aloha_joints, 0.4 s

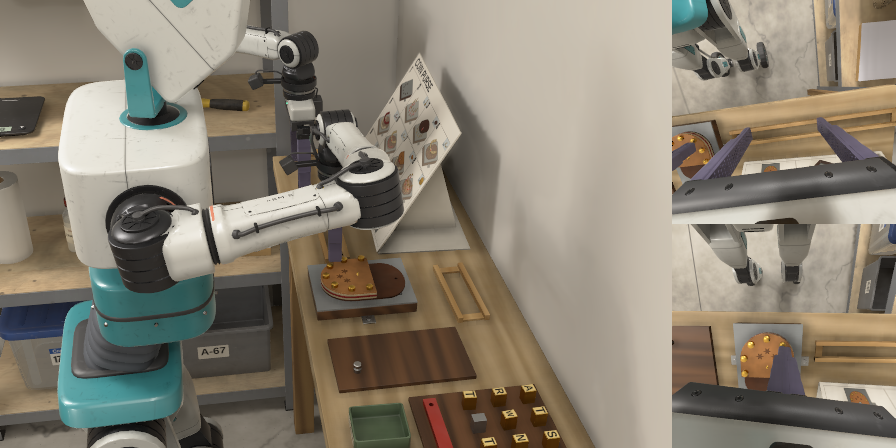R joints 98 0 -98 93 -82 82 -78, 369 77 72, 0 0 -100, 18 98 0, 0. L joints 109 75 -99 127 100 -95 49, 344 314 128, 0 0 -100, 5 100 0, 120. Torso joints 384. Base. Camera 102 -1215 957, 17 83 -53, 98 -20 0
[1.906, 1.315, -1.726, 2.211, 1.742, -1.655, 0.847, 0.94, 1.715, -0.001, -1.708, 1.615, -1.429, 1.428, -1.363, 0.00, 0.384, 0.000, 0.000, 0.000]

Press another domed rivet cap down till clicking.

[1.905, 1.316, -1.727, 2.212, 1.740, -1.653, 0.847, 0.94, 1.698, -0.038, -1.715, 1.514, -1.434, 1.430, -1.425, 0.00, 0.384, 0.000, 0.000, 0.000]
